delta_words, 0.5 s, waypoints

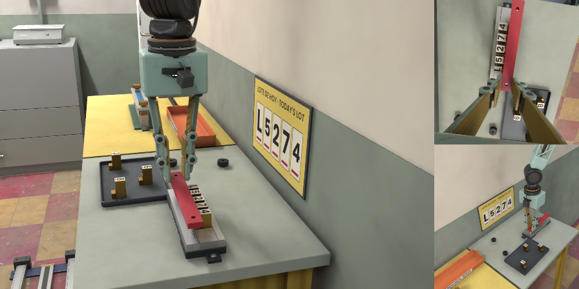R -83 356 811, 0 100 1, -97 0 -26, 26. Camera 443, 0 35 94, 100 0 0

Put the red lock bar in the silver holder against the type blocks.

R down 4 tipaway 0 close 7
